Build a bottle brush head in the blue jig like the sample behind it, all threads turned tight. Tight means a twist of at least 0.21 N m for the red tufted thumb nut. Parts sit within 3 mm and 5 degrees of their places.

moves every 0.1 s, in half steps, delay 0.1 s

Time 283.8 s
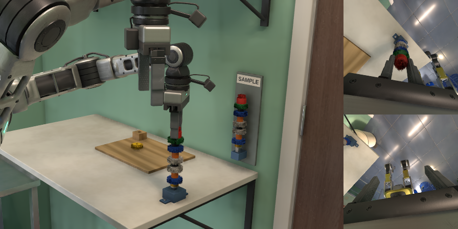C516 R492545449500600500524500403110e457505388 L506592535500600500477500403029e443555565

hold
L500500500500500500500
L500500500500492500500
L500500500500484500500
L500500500500478500500
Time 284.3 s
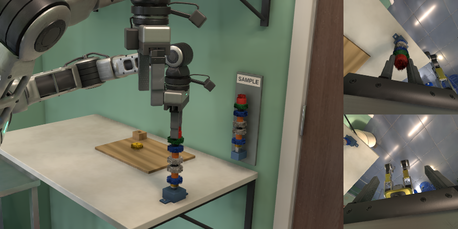C516 R492545449500600500524500403110e457505388 L506592535500600500480500402029e443555565

L500500500500478500526
hold
L500500500500496500500
hold
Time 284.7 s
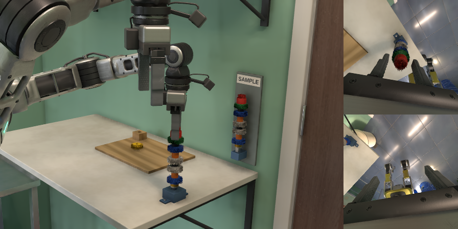C516 R492545449500600500524500403110e457505388 L506592535500600500492500400055e443555565

L500496500
L500476500
L497452504500498500500
L487440514500492500500e487458502
L474444528500484500500e471452515
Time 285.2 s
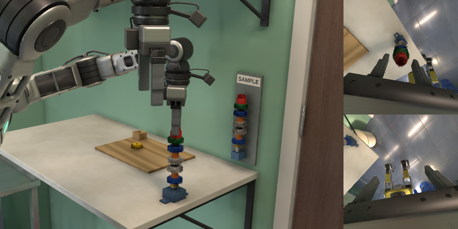C516 R492545449500600500524500403110e457505388 L506587536500600500493500400055e443553564

L458462547500476500500e451462533
L446484559500470500500e440482546
L441496564500466500500e436498549
L444498561500466500500
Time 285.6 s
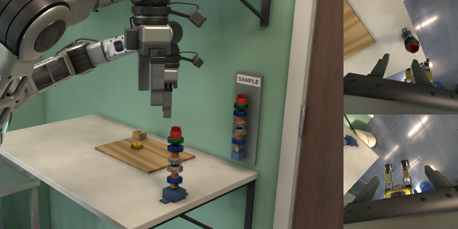C516 R492545449500600500524500403110e457505388 L498578544500600500509500400055e434545570

L456496549500472500500
L469496535500482502500
L484498517500490502500
L495500505
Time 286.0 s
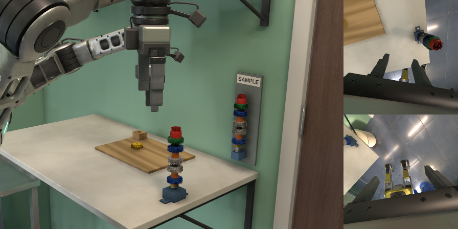C516 R492545449500600500524500403110e457505388 L488578555500600500529500404055e424547577

hold
hold
hold
hold
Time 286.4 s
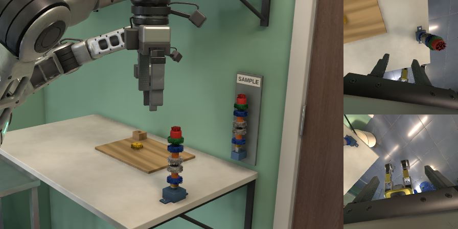C516 R492545449500600500524500403110e457505388 L487578555500600500530500405055e423547578

hold
hold
hold
hold
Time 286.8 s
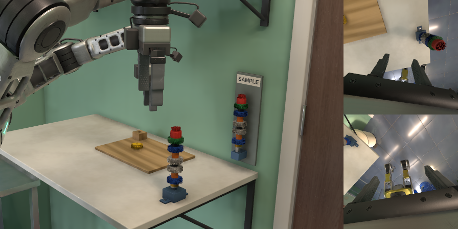C516 R492545449500600500524500403110e457505388 L487578555500600500530500405055e423547578

done
